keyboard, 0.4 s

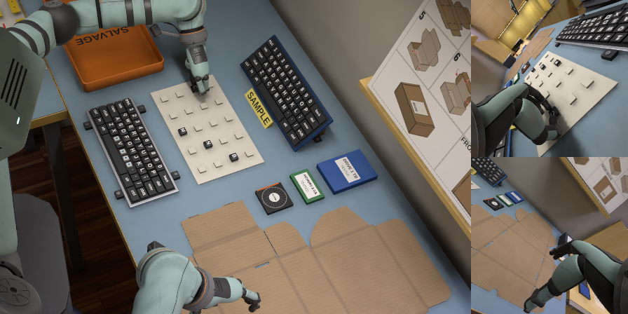R 61 1190 571, 0 100 0, 97 0 26, 81, tips 13 -10 103, 18 89 104, 3 90 105. L 6 1383 1220, 1 100 0, -43 0 90, 6, tips 14 -25 90, 15 -51 91, 6 -36 61. Base. Camera 1393, 6 80 60, 100 -7 0

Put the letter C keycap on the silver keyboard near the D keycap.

L> a1 r6 s1 x3 thumb 0 -1 0 index 0 2 -1 middle 0 0 -2
